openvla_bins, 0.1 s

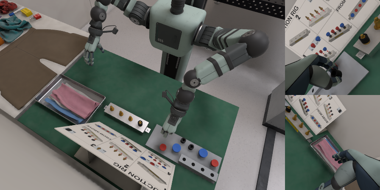R -231 -190 853, 1 52 86, -50 74 -44, 81, tips 12 -11 103, 18 88 105, 4 90 105, -11 90 102. L 109 160 764, 1 53 85, 50 -74 45, 15, tips 12 -26 104, 20 -53 105, 5 -53 105, -8 -35 48. Base. Camera 802, -1 -52 -85

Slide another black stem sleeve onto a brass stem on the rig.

128 128 128 128 128 128 255 128 128 128 128 128 128 128 128 128 128 128 128 118 123 126 128 128 128 1 128 128 128 128 128 128 128 128 128 128 128 128 128 128 128
